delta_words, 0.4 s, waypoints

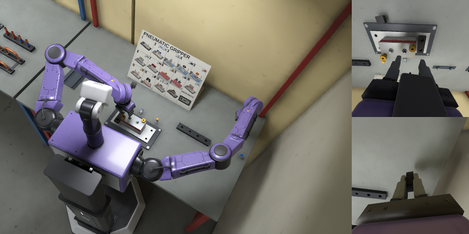R 542 1455 725, 0 100 0, 99 0 -17, 19. L -63 1391 735, 8 99 11, -78 -1 62, 50. Base. Camera 1547, 12 88 45, 99 -13 0

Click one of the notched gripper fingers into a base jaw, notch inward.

R down 1 tipaway 0 close 19 L right 24 down 4 away 30 tipaway 11 ccw 50 tipright 3 B500500500
